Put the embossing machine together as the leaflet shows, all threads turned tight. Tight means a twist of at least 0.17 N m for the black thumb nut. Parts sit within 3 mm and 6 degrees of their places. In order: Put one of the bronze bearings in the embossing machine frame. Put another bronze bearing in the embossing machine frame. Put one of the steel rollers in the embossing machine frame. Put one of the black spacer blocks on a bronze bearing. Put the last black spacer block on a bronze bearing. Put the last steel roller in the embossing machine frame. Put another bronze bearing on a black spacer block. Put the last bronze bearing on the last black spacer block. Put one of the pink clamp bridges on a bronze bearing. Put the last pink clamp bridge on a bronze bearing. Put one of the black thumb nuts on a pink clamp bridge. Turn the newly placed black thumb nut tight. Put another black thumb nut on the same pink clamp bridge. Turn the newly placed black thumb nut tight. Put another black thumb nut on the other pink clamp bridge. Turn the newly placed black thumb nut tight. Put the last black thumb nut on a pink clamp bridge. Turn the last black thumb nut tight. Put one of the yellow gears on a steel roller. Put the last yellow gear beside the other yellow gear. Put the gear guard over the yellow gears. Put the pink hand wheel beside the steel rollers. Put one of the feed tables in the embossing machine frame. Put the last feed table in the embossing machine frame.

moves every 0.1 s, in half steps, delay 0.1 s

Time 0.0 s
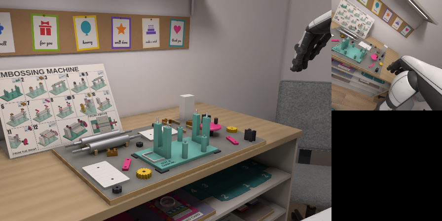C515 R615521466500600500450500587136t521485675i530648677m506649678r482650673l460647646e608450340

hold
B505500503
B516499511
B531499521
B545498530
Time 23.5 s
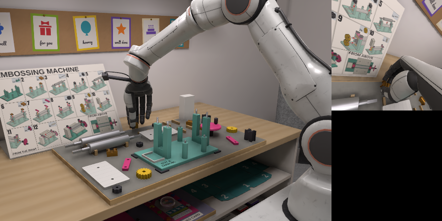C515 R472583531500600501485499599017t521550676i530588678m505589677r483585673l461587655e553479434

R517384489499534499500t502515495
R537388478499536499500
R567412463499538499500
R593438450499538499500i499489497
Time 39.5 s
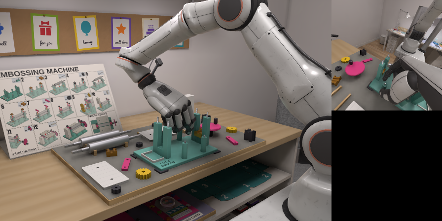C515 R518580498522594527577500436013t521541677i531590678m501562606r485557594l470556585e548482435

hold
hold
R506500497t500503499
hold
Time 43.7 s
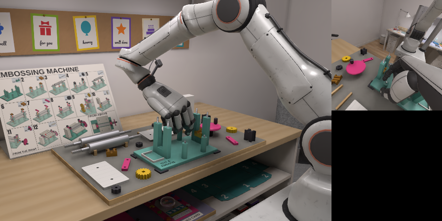C515 R518581499522594527577500436009t522546676i531590678m501562606r485557594l470556585e548483436

Rt501501500
Rt501501500
Rt501500500
hold
Rt500499500
Rt500495500i501502500
R503500497t500494500i501504500
R506502497
R503502497
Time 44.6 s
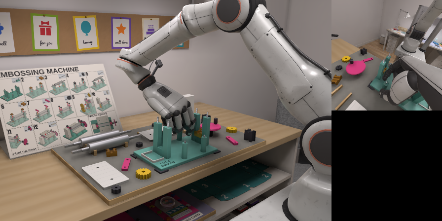C515 R518581498522594527577500436016t522540676i532593678m501562606r485557594l470556585e548483436

R499498499
R496496498
R496496498
R496496498
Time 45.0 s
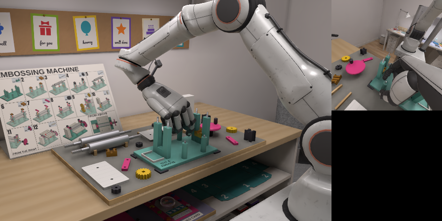C515 R517581498522594527577500436018t522539676i532594678m501562606r485557594l470556585e547483436

R499496499
hold
R501498499i497506500
Rt499506500i497501500
Rt500511500i498495500
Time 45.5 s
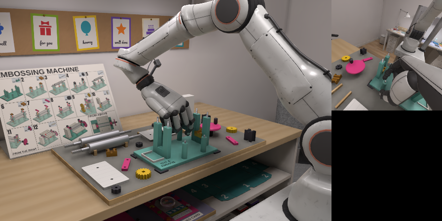C515 R516581498522594527577500436019t522539676i532595678m501562606r485557594l470556585e547484436

Ri499494500
Rt500508501i499493500
Rt499497501i499493500r499500500
Ri499492499m500501501
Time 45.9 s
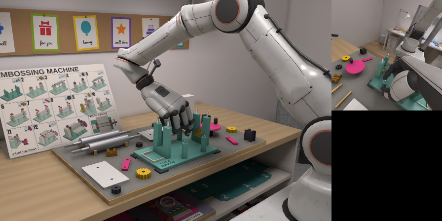C515 R516581498522594527577500436009t522548677i531595679m500561605r485557594l470556585e547484436

Rt500496499i499491499
Ri499491499
hold
Ri499492499
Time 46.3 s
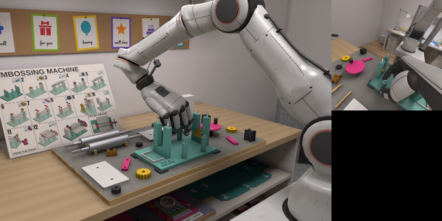C515 R516581498522594527577500436009t521545676i531590679m500561604r484557594l469556585e547484436

Rt500506499i499498498m500501500r500500499
Rt500499500i499501499m500501501r499500500
Rt500503500i500498500r500501500
Rt500502501i498497501m501501501r501500500
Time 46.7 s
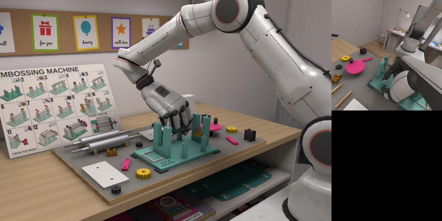C515 R516581498522594527577500436005t521547676i531585677m501561605r484557594l469556585e547484436

Ri497495501m503500500r501500500
Rt500504500i496497500m504500500
Rt501506498i497496498r500500499
Rt501516495i499486494m502500496r500500496l501500497
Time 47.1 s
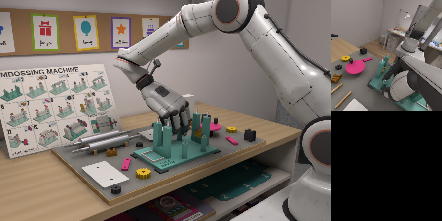C515 R516581498522594527577500436003t521548677i528584679m504561605r485557594l469556585e547484436

Rt502523492i501479491m502499495r501500496l501501496
Rt503525491i502476490m502500495r501500496
Ri501476490m502500495r500500496l501501496
Rt502525491m501500496r500500496
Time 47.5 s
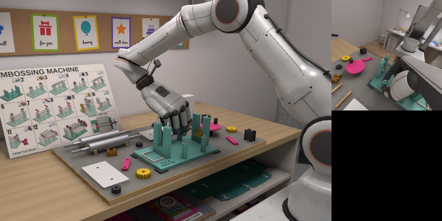C515 R516581498522594527577500436000t521550676i529582678m507561600r486557590l470556581e547484436

Rm501500496r500501496l501501497
Ri498476490m501500496r500501496l500501497
Rm501500496r500501496l500501497
Ri498476490m501500496r500501496l500501497
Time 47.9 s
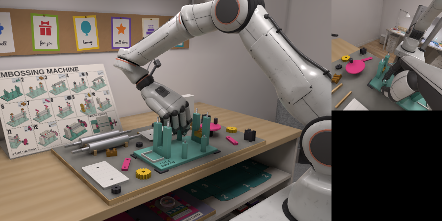C515 R516581498522594527577500436000t521550676i529582678m508561595r486557585l470558577e547484436

hold
R501498499m500501497r500501497l500501497
R501498499
R503498497i504475490m500502498r500502498
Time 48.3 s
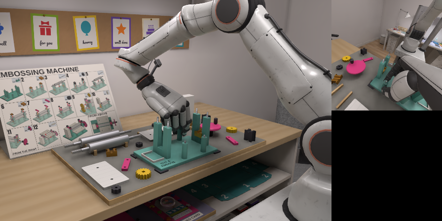C515 R517581499522594527577500436000t518550676i523583677m509562591r486558581l469559574e547484436

R504500499
R504500499
R506500500t505525491m500501500r499502499
hold
R506500500
R507500502
hold
R508500503
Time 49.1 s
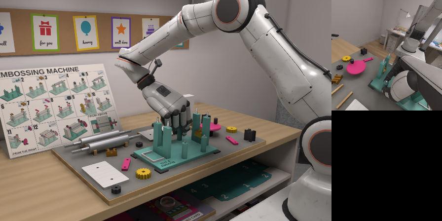C515 R517581499522594527577501436002t517550676i523582677m509564589r486561579l469559572e548484436

hold
R508502503
Rt505526491
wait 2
R510500504
hold
R511498506
hold
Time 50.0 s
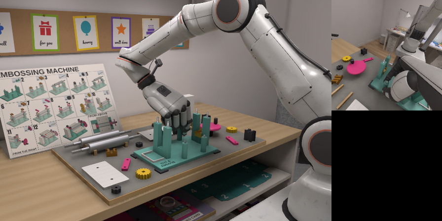C515 R517581499521594527577501436002t515550676i523582677m509564589r486561579l469559572e548483436

R511498503
R511498503t506525491
hold
R511496503
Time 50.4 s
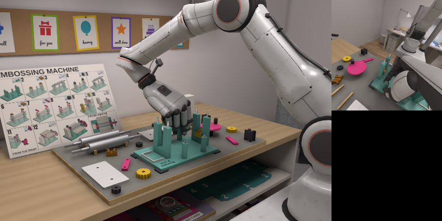C515 R518581499521594527577501436002t514550676i523581677m509564589r486561579l469559572e548483436

Rt507525492i504478491
R510496504
hold
Rt510525492i504480492
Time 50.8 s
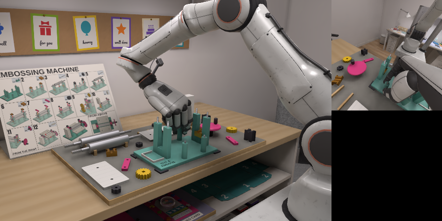C515 R518580500521594527577501436002t512549675i523580677m509564589r486561579l469559572e548483436

hold
Ri503483493
hold
R508498500t511524493i501485494
R507496499
hold
R507496496
R506496494t512523493
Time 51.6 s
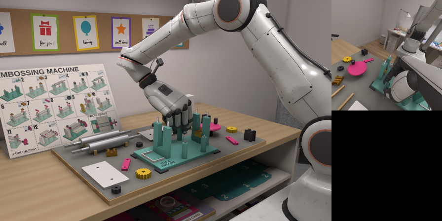C515 R518580500522594527577501436002t511548676i524578676m509564589r486561579l469559572e548483436

R506494494i502486494
R504488493i502488495
R504486493t512523493i501489496
R504486493i501490496
